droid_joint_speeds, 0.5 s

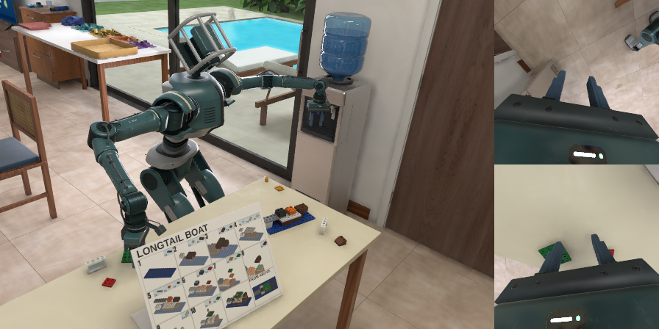R joints 80 108 -102 81 97 -69 -48, 212 -682 56, 1 0 -100, 33 -95 0, 54. L joints 72 74 -66 79 84 -96 -55, 450 520 156, -1 0 -100, -86 -51 0, 41. Torso joints 323. Base. Camera 910 -1544 967, -33 82 -46, 91 40 6

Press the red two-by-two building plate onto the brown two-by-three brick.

[0.03, -0.15, -0.27, -0.81, 0.40, 0.06, -0.53, 0.51, 0.00, 0.00, 0.00, 0.00, 0.00, 0.00, 0.00, 0.62, 0.000, 0.000, 0.000, 0.000]
